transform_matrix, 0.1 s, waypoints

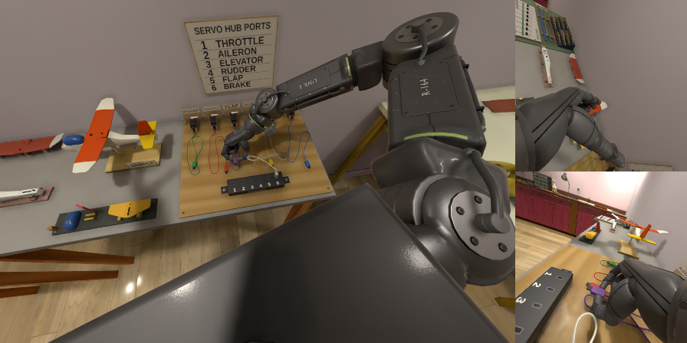R 414 -93 29, -36 26 -90, 40 91 10, 3, tips 15 28 91, 15 49 92, 5 38 53, -8 35 47, -18 35 43. L 461 211 361, 68 -69 -25, -56 -71 43, 81, tips 13 10 103, 18 -89 104, 3 -89 105, -11 -90 102, -24 -88 86. Base. Head -26 60. Camera 113 -28 490, 44 -21 -87, -43 -90 0
right matrix: -0.844 0.400 -0.356 0.414 0.324 0.911 0.255 -0.093 0.426 0.100 -0.899 0.029; gripper: 0.003; thumb: 0.015 0.028 0.091; index: 0.015 0.049 0.092; middle: 0.005 0.038 0.053; ring: -0.008 0.035 0.047; little: -0.018 0.035 0.043
left matrix: 0.478 -0.559 0.677 0.461 0.153 -0.706 -0.691 0.211 0.865 0.434 -0.252 0.361; gripper: 0.081; thumb: 0.013 0.010 0.103; index: 0.018 -0.089 0.104; middle: 0.003 -0.089 0.105; ring: -0.011 -0.090 0.102; little: -0.024 -0.088 0.086
base: 0.000 0.000 0.000
head: -0.446 1.053

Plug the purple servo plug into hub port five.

right matrix: -0.882 0.344 -0.321 0.413 0.267 0.928 0.261 -0.093 0.387 0.145 -0.910 0.038; gripper: 0.000; thumb: 0.015 0.035 0.087; index: 0.016 0.042 0.088; ring: -0.009 0.036 0.046; little: -0.018 0.034 0.044
left matrix: 0.477 -0.559 0.678 0.460 0.153 -0.707 -0.691 0.211 0.865 0.433 -0.251 0.361
head: -0.445 1.051
